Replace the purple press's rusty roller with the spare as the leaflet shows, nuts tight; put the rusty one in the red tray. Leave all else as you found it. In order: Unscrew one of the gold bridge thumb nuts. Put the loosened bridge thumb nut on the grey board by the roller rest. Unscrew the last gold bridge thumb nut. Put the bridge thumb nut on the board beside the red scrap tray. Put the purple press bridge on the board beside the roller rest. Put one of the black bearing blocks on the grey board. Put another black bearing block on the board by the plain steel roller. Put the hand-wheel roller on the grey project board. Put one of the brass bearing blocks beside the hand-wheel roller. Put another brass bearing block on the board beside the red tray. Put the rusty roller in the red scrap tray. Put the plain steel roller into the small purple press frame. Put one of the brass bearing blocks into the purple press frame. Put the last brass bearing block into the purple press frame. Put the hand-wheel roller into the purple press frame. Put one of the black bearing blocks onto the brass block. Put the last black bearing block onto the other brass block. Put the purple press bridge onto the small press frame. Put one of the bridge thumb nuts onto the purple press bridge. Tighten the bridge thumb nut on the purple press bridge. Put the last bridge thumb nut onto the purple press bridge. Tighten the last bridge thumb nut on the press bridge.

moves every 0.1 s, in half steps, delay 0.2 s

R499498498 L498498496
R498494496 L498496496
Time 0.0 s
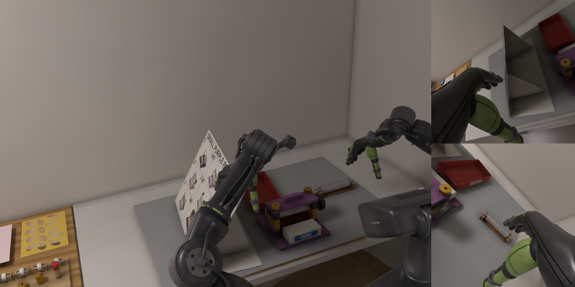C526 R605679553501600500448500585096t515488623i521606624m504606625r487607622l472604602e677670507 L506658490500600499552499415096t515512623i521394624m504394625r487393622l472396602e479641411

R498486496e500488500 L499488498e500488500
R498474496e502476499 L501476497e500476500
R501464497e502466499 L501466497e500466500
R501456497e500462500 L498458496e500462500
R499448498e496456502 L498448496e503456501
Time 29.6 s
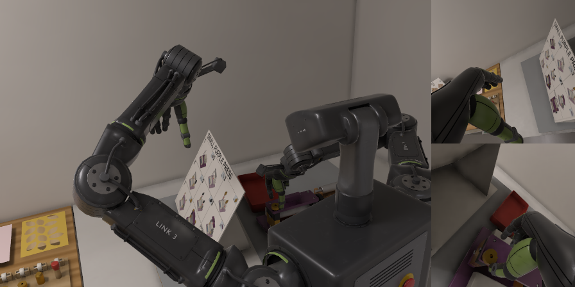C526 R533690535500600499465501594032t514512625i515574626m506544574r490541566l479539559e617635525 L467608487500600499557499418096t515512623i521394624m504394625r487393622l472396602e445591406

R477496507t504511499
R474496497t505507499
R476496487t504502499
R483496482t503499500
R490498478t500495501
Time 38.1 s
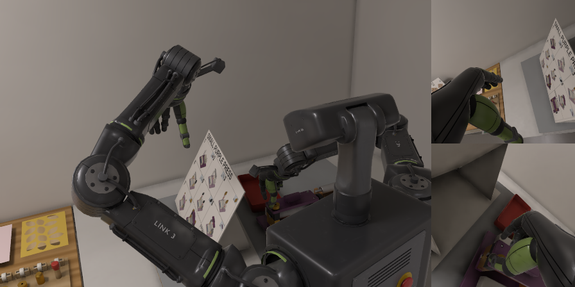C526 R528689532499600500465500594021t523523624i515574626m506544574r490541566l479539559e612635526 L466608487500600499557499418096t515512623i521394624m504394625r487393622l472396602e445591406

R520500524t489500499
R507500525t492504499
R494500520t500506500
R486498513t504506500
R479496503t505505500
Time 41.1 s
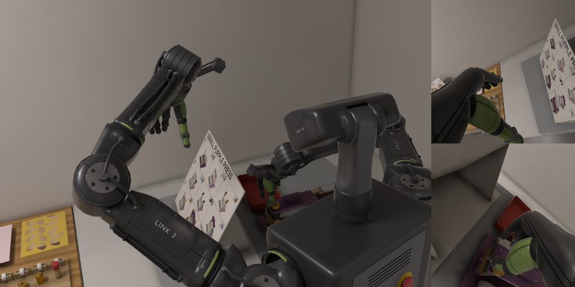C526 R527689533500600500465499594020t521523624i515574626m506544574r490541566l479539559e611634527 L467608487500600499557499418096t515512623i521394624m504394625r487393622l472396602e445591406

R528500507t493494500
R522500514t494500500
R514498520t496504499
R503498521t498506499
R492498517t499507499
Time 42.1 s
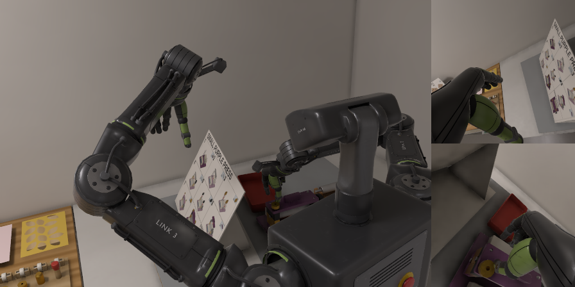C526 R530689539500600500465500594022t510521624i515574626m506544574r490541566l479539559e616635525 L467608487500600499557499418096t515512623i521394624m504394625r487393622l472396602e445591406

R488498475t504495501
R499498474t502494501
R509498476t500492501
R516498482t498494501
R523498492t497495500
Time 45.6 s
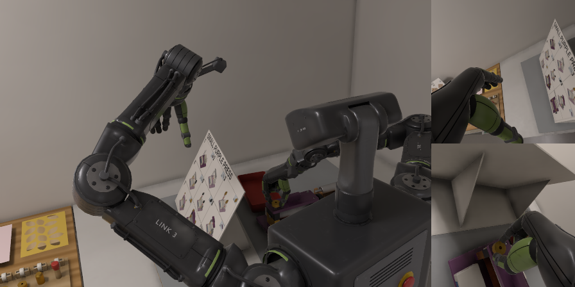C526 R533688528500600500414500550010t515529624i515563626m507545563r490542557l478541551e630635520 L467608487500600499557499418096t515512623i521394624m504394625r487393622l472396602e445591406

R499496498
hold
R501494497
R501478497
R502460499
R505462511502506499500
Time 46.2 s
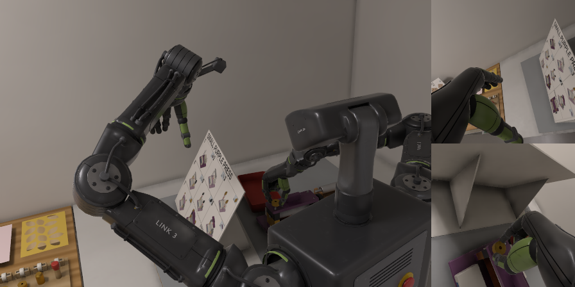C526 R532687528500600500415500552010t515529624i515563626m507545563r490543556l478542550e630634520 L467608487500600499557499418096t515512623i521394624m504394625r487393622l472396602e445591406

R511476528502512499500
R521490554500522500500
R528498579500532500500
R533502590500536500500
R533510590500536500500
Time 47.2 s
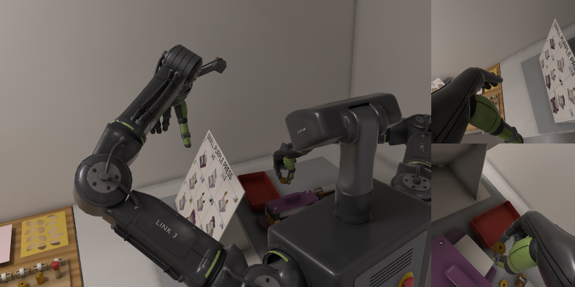C526 R544688559500600499443501582010t515529624i515563626m507545563r490543556l478542550e632635519 L467608487500600499557499418096t515512623i521394624m504394625r487393622l472396602e445591406

R518576553500522500500e476520511
R515570542500518500500e476516511
R511562528502512499500
R506544513502506499500
R501526502
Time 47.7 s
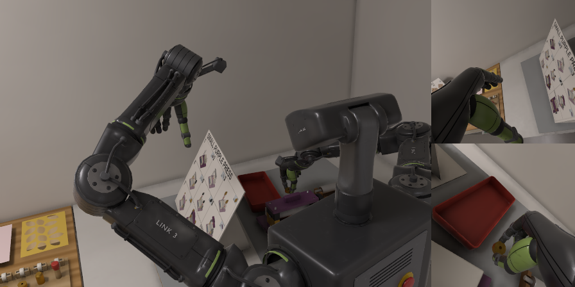C526 R550709575500600499462501593010t515529624i515563626m507545563r490543556l478542550e627641522 L467608487500600499557499418096t515512623i521394624m504394625r487393622l472396602e446591406

R498516496
R498508496t500509498i501490497
R499502498t500503499i500497499
R499500498t500499500i500501500
R498500496t500497500i500503500
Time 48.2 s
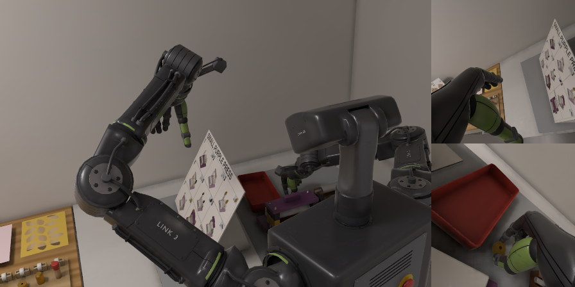C526 R551717577500600500465501594010t515529624i515563626m507545563r490543556l478542550e625644522 L467608487500600499557499418096t515512623i521394624m504394625r487393622l472396602e446592406

Rt500495500i500505500
Rt500495500i500506500m500499505r500500503l500499504
Rt500498500i500504500m500499506r500499504l500499503
R501494497i500501500m500500506r500498507l501498506
R501478497m500500506r500499504l500499502
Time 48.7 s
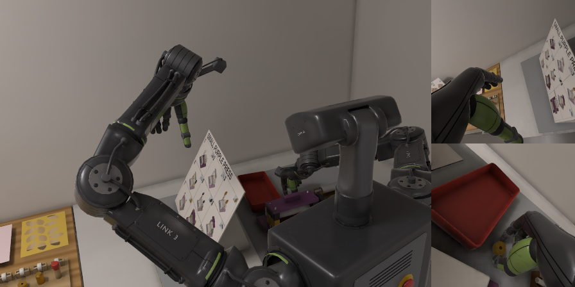C526 R551718577500600500465500594017t515524624i515569626m507544564r490542556l478541551e625644522 L467608487500600499557499418096t515512623i521394624m504394625r487393622l472396602e446592406

R499458494t500505500i500495500m500500506r500499506l501499505
R498434481t500505499i500495499m500500504
R498414468t500504500i500496500
R496406453t500503499i500496499
R494406441500500500500t500500501i500499500l500500501
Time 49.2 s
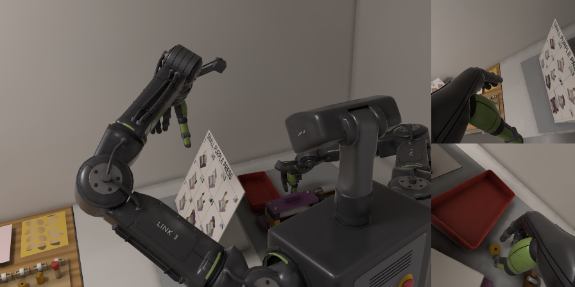C526 R551710576500600500465500594013t515527624i515567626m507544574r490540565l479539558e627642522 L467608487500600499557499418096t515512623i521394624m504394625r487393622l472396602e446592406

R494408435t500502499i500496499l501500500
R493416433t500499500i500501500l500500501
R491434420
R492456407t500499501e505476496
R492478407e497482499
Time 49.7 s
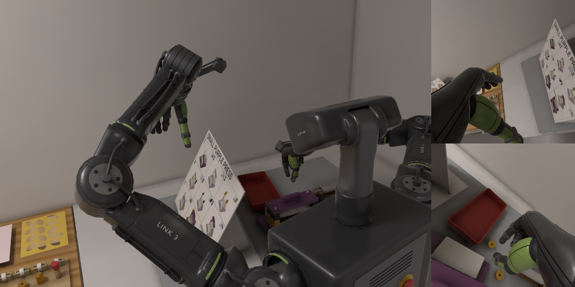C526 R549685561500600500465499594009t515530624i515563625m507544574r490540566l479539559e633635519 L467608487500600499557499418096t515512623i521394624m504394625r487393622l472396602e446592406

R492496417
R493516443
R495528471
R499520487
R500506496
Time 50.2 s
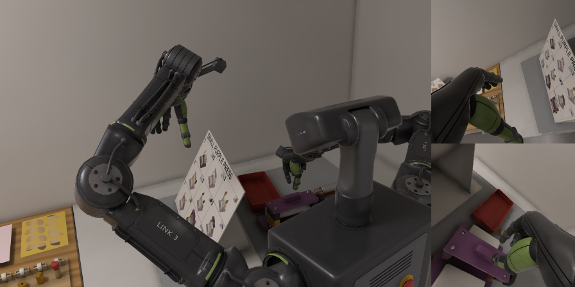C526 R547681539500600500465499594011t515529625i515565625m507544574r490540566l478539560e633632518 L467608487500600499557499418096t515512623i521394624m504394625r487393622l472396602e446592407

hold
hold
R500514496
R500530496t500506500i500497501
R498526496
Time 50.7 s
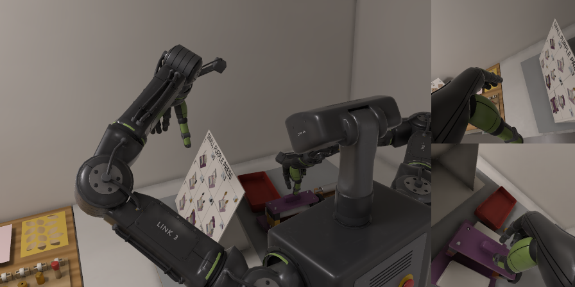C526 R547684538500600500465500594011t515529625i515565625m507544574r490540566l478539560e632633519 L467608487500600499557499418096t515512623i521394624m504394625r487393622l472396602e446592407

R499514498t500506500i500496500
Rt500501500i501493500
Ri501493500
Rt500505499i501496499l500500499
Rt501513496i502491496m500500498r500500498l500500498
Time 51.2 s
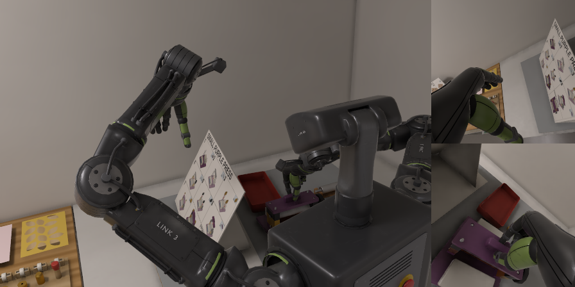C526 R547690538500600500465500594005t515533625i515561626m507544574r490540566l478539560e632635519 L467608487500600499557499418096t515512623i521394624m504394625r487393622l472396602e446592407

Rt501519493i502485493m500500497r500500497l501500497
Rt501520493i502483493m500500497
Rm500500497r500500497l501501497
R499494498t502518494m500500497r500500497
R499486498m500500497l500500498
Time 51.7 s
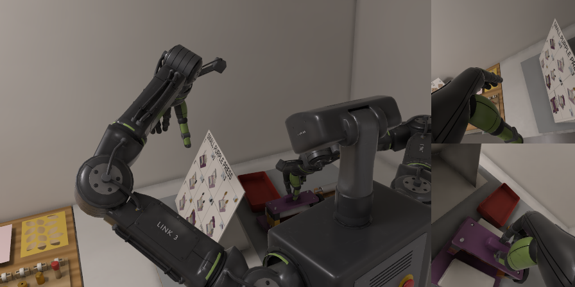C526 R547690538500600500465500594002t515535624i516560625m507544571r490540564l479539557e632635519 L467608487500600499557499418096t515512623i521394624m504394625r487393622l472396602e446592407

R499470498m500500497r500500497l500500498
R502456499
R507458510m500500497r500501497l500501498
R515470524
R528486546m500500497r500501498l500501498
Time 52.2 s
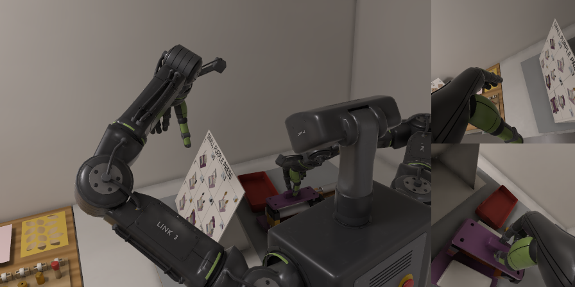C526 R547685538500600500465500594002t515535624i515560625m507544567r490540560l479540554e633633519 L467608487500600499557499418096t515512623i521394624m504394625r487393622l472396602e446592407

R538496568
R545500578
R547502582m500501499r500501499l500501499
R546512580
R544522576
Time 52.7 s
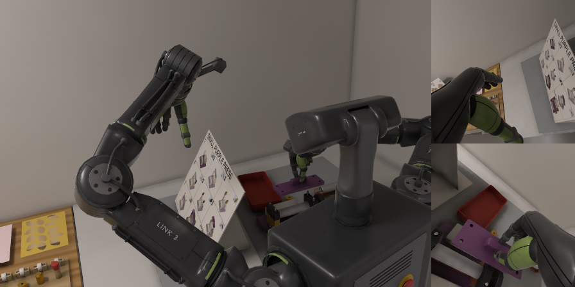C526 R555682553500600499465501594002t515535624i516560625m507544564r490541557l478541552e639635515 L467608487500600499557499418096t515512623i521394624m504394625r487393622l472396602e446592407

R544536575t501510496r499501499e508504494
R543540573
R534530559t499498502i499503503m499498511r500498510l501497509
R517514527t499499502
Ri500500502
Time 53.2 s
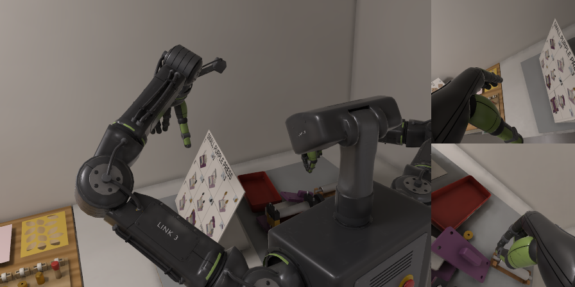C526 R568689575500600499465501594000t516542622i517552623m507545563r490543556l478542551e642637513 L467608487500600499557499418096t515512623i521394624m504394625r487393622l472396602e446592407

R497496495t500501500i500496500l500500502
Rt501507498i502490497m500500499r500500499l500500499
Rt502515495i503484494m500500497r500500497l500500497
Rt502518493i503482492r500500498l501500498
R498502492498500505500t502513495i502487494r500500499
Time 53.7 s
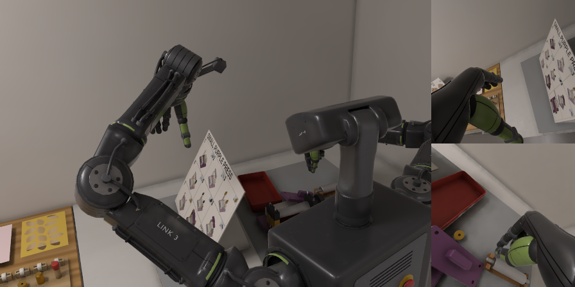C526 R570692579500600500465500594000t515541624i516553626m506543574r490540566l479539560e642637513 L467608487500600499557499418096t515512623i521394624m504394625r487393622l472396602e446592406

R497508484493502512500t500498498i499501498m500500501r500500501l500500501
R495516476487502519500t500485500i497513500m500500503r500500502l500500502
R493520470486502526500t500483501i498517501
R491524467483502530500t500486501i498514501
R490524465483502530500r500500501
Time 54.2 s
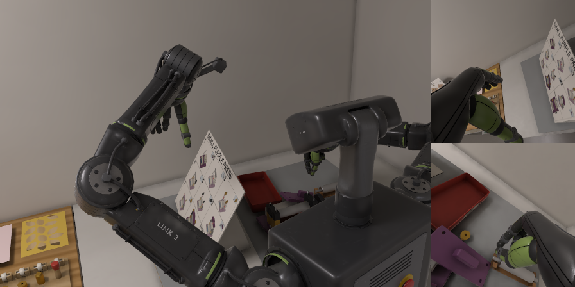C526 R569694576492599494466502594000t515539623i517554624m506543572r490540565l479539558e644638511 L467608487500600499557499418096t515512623i521394624m504394625r487393622l472396602e446592407

R491520471485502525500i499502500
R494514478489502518500
R496508486494502511500
hold
Rt500501500
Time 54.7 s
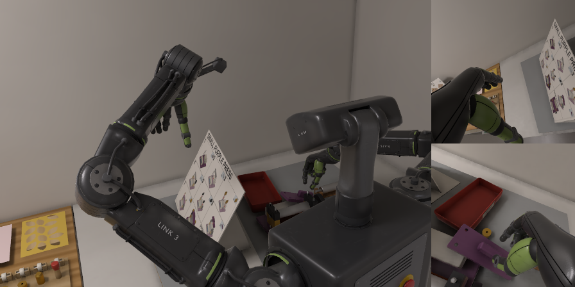C526 R566700568468593482466507594015t515526624i515568626m506543574r490540566l479539559e649641507 L467608487500600499557499418096t515512623i521394624m504394625r487393622l472396602e446592407

hold
hold
R495510494
R487530491504500503500t500501500i500497500
R486532489t500504500i500495500
R492518493i500495500
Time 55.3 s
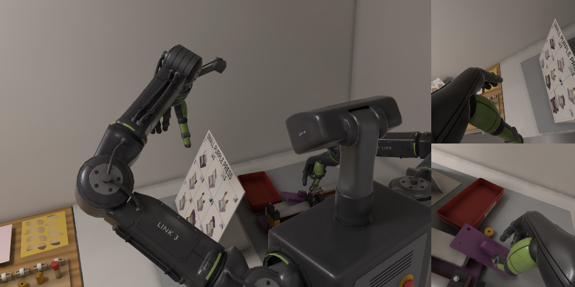C526 R565702567466592481467507594014t515526624i515569626m506543574r490540566l479539559e649641507 L467608487500600499557499418096t515512623i521394624m504394625r487393622l472396602e446592407

R498506496i500494500
Rt500503500i500494500
Rt500503500i501494500
R498496496i500497500
Rt500499500i500497499
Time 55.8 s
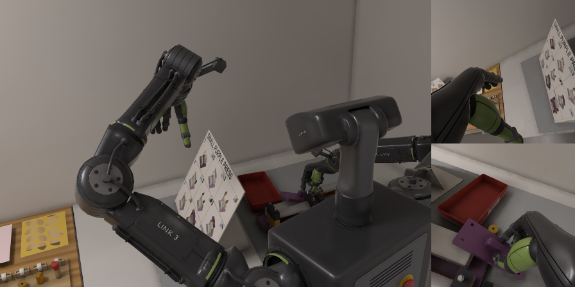C526 R564707566465592482467505594007t515530624i515562626m506543574r490540566l479539559e649642508 L467608487500600499557499418096t515512623i521394624m504394625r487393622l472396602e446592407

Rt500506499i501491497m500500499r500500499l500500499
Rt501512496i503484494m500500497r500500497l500500497
Rt502518494i503482493
Rm500500497r500500497
Rm500500497r500500497l501501498
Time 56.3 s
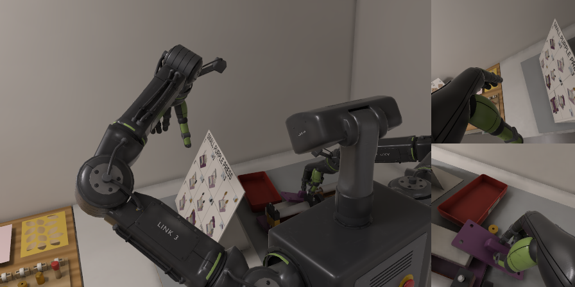C526 R564707566465592482467505594004t515532624i516558626m506543573r490540565l479539558e649642508 L467608487500600499557499418096t515512623i521394624m504394625r487393622l472396602e446592407

Ri503482494m500500497r500500497l501501498
R498496496m500500497r500500497l501501498
Ri503482493m500500497r500500497l500500498
hold
Rm500500497r500501497l500500498
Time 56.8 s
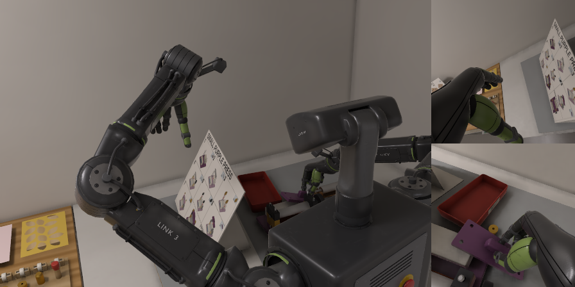C526 R564707566465592482467505594003t515532624i516558626m506544568r490540560l479540555e649642508 L467608487500600499557499418096t515512623i521394624m504394625r487393622l472396602e446592406

R498496496
R498494496
R498492496m500501498r499501499l500501499
R498484496
R496472495502500499500
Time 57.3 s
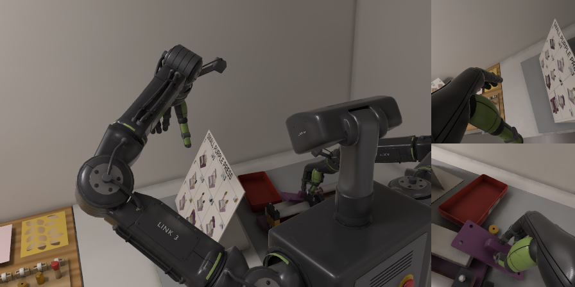C526 R563707566465592482467505594003t515532624i516557626m506544565r491541557l479540552e648642508 L467608487500600499557499418096t515512623i521394624m504394625r487393622l472396602e446592406

R496464495502500495500m500500499r500502499l500501499
R496466495507500486500
R496466495512500479500
R496468495514500474500
R493466494515500471500
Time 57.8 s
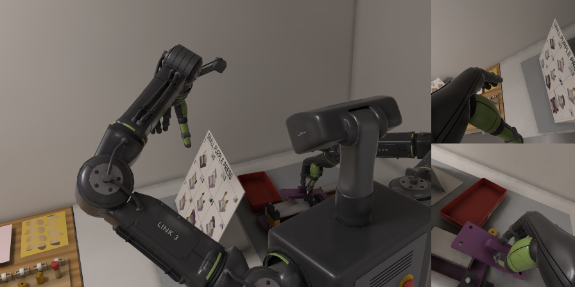C526 R563700566472595486467504594004t515532624i516557626m506545563r490543556l478542551e648641508 L467608487500600499557499418096t515512623i521394624m504394625r487393622l472396602e446592406

R493468494513502472500
R496472495513502476500e475482516
R497478495511500482500e482484513
R498482496507500488500
R498490496503500492500
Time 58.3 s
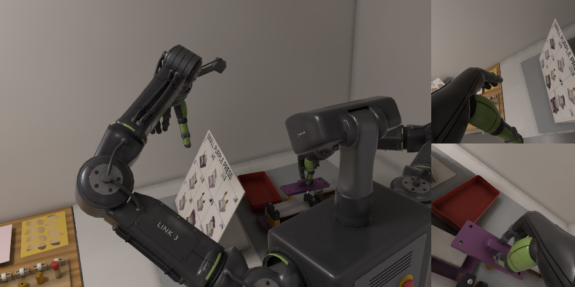C526 R562694566496600498469500595004t515532624i516557626m506545563r490543556l478542551e643638512 L467608487500600499557499418096t515512623i521394624m504394625r487393622l472396602e446592407

hold
R501496497500500500500
hold
R504498503
R514502525
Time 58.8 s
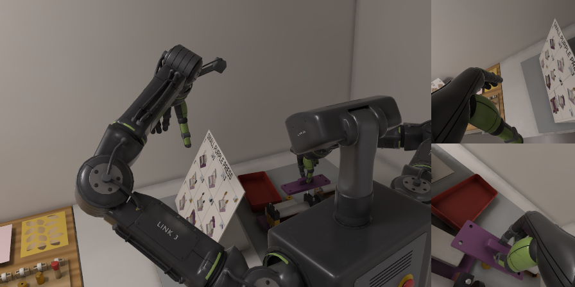C526 R562692566500600500469500595004t515532624i516557626m506545563r490543556l478542551e641637514 L467608487500600499557499418096t515512623i521394624m504394625r487393622l472396602e446592407

R527510549
R539516570
R547518582
R550520587501498502500
R550522587
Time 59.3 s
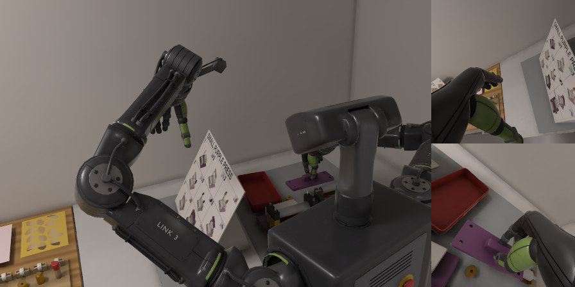C526 R570696579500600500469500595004t515532624i516557626m506545563r490543556l478542551e642638514 L467608487500600499557499418096t515512623i521394624m504394625r487393622l472396602e446592407

R548530584
R542536575t503517494i503484493
R534540564
R524538546
R512530521
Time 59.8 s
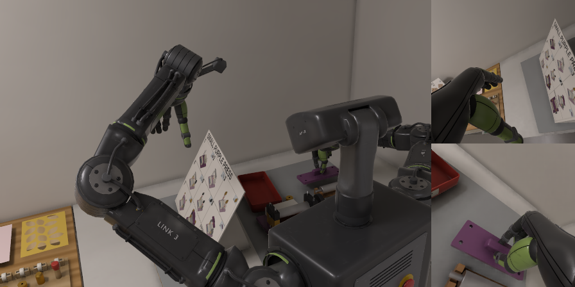C526 R583706602500600499468501595004t515532624i516558626m506545563r490543556l478542551e636641517 L467608487500600499557499418096t515512623i521394624m504394625r487393622l472396602e446592406

R503520501
R497510495
R498504496t502511497i502489497
R498502496t500503499i500497499
R498500496t500498500i500501500
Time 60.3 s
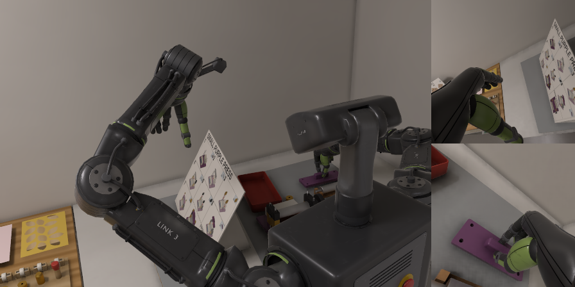C526 R586713606499600500468500595004t516533624i516558625m506545563r490543556l478542551e631645520 L467608487500600499557499418096t515512623i521394624m504394625r487393622l472396602e446592406

Rt500496500i500503499
Rt500496500i500504500
hold
Rt499500500i499504500m500499503r500498502l500499502
Rm500500504r500499504l500499503
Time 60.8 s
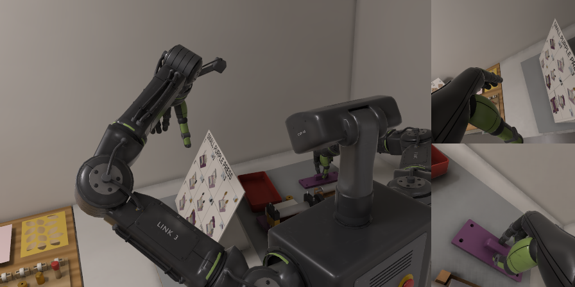C526 R585714606500600500468500595010t516528624i516562625m506545563r490543556l478542551e631645520 L467608487500600499557499418096t515512623i521394624m504394625r487393622l472396602e446592406

Rm500497506r500497504l501498506
R501500497m500499506r500499506l500499503
Rm500500504r500499503
Rm500501504r500500502l500500502
Rm500501503r500500502
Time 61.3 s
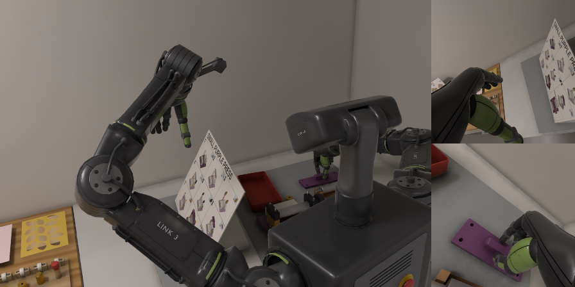C526 R586714606500600500468500595010t515529624i515565625m506542570r490540562l478540556e631645520 L467608487500600499557499418096t515512623i521394624m504394625r487393622l472396602e446592406

hold
Rm500500502r500500502l500500502
R498482496r500500502
R498462496t500497500i500503500e504480498
R495454485t500485500i500515500l501499501
R490456469t500480500i500519500
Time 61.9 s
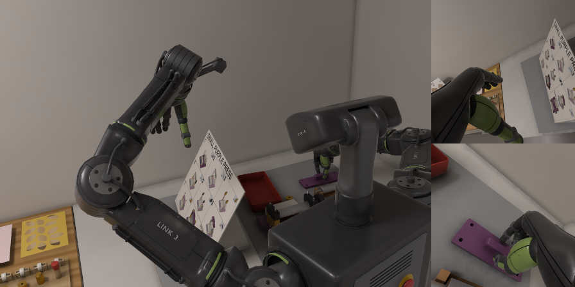C526 R585713606500600500468500595010t515529624i515565625m507543574r490540565l478540559e631645520 L467608487500600499557499418096t515512623i521394624m504394625r487393622l472396602e446592406

R484460446
R473460424500498500500t500492500
R470460412
R468460409
R468460409
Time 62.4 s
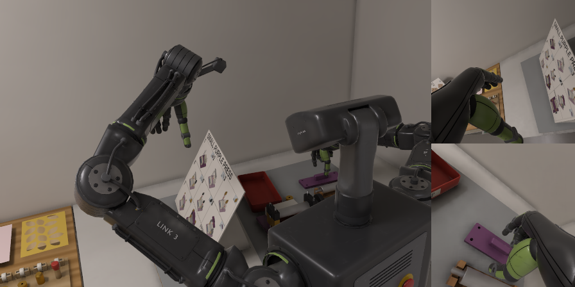C526 R582702596500600500467500595039t515509624i515584625m507543574r490540566l479539560e639640515 L467608487500600499557499418096t515512623i521394624m504394625r487393622l472396602e446592406

R467460410499498498500
R467460410
R466462408
R468466407498498501500
R468466407
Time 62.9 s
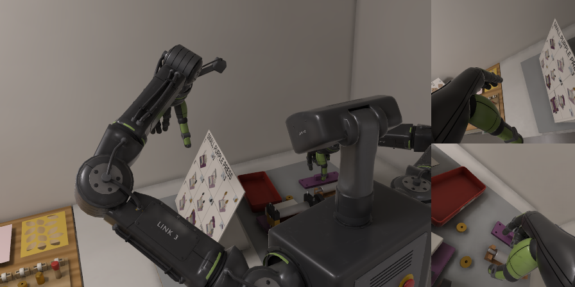C526 R573692572500600501467499594040t515509624i515585625m507543574r490540566l479539560e647638509 L467608487500600499557499418096t515512623i521394624m504394625r487393622l472396602e446592406

R469474411497498499500
R472484421
R477502442
R487520467
R494520483
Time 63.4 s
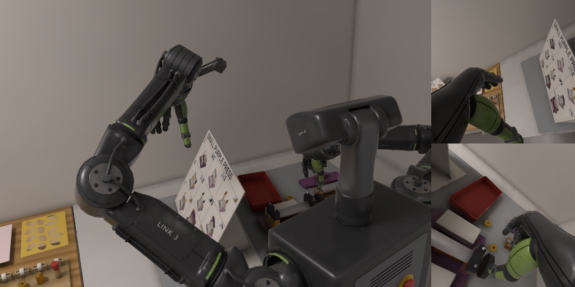C526 R564685548500600501466499594040t515509624i515585625m507543574r490540566l479539560e648637508 L467608487500600499557499418096t515512623i521394624m504394625r487393622l472396602e446592407

hold
hold
hold
R499512498
R499528498
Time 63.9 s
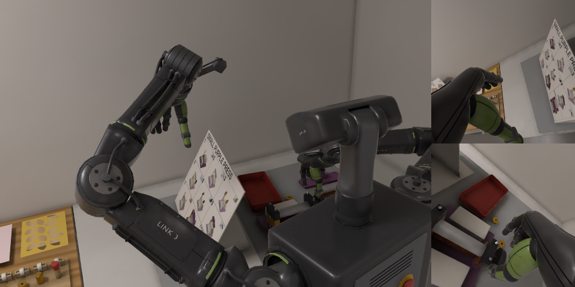C526 R562688544500600500465500594040t515509624i515585625m507543574r490540566l479539560e647638509 L467608487500600499557499418096t515512623i521394624m504394625r487393622l472396602e446592407

R500536496
R500534496t500506500i500494500
R500526496i500490500
R501514497i500495500
Rt500501500i500499500
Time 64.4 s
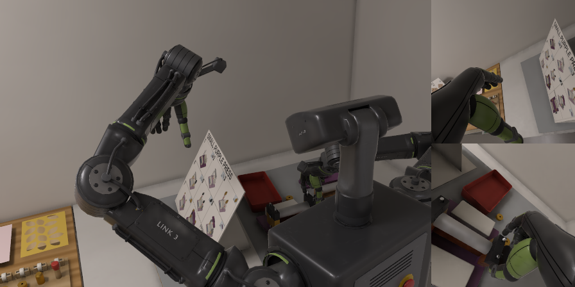C526 R562696544500600500465500594036t515511624i515582625m507543574r490540566l479539560e647640509 L467608487500600499557499418096t515512623i521394624m504394625r487393622l472396602e446592407

Rt500506500i500495500m500500499r500500499l500500499
Rt501511499i501489499m500500497r500500497l500500497
Rt501513499i502486499l501500497
Rm500500497r500500497
Rt500513498i501486498m500500497r500500497l501501497
Rm500500497
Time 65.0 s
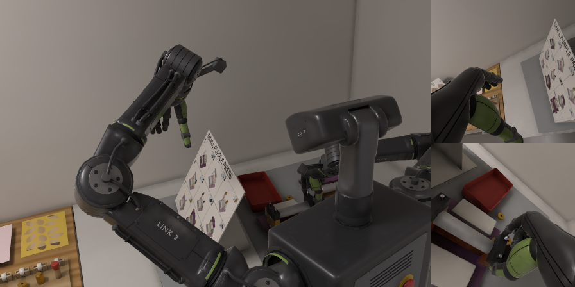C526 R563697544500600500465500594033t515514624i515580625m507543572r490540563l479539557e647640509 L467608487500600499557499418096t515512623i521394624m504394625r487393622l472396602e446592407

R498496496m500500497r500500497
R498488496m500500497r500500497l500500498e498490501 Le500502500
R499472498
R499458498t501514499m500500497r500501498l500500498
R500444496
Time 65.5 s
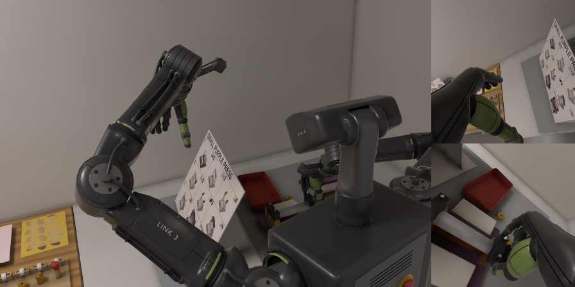C526 R563697544500600500465500594033t515514624i515579625m507543567r490540559l479540554e647639509 L467608487500600499557499418096t515512623i521394624m504394625r487393622l472396602e446592407

R499440498
R497454512m500501498r499501499l500501499
R493474532
R487492561
R482504584m500501500r500501499l500501499
